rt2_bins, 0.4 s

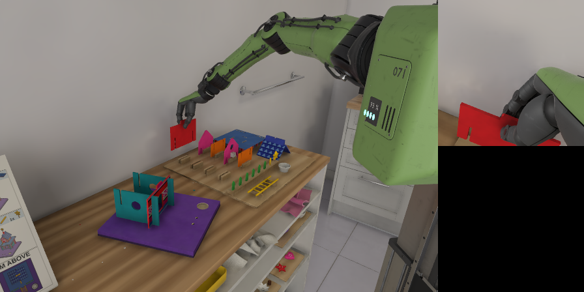R 409 -717 1042, 21 16 -96, 70 -71 3, 0, tips 15 39 124, 24 53 125, 6 54 125, -10 43 56. Base. Camera 421 415 1439, -12 -91 -39, -99 12 3

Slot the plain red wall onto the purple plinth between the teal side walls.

0 127 129 128 127 128 127 255 128 128 128 128 128 128 128 128 128 128 128 128 128 128 128
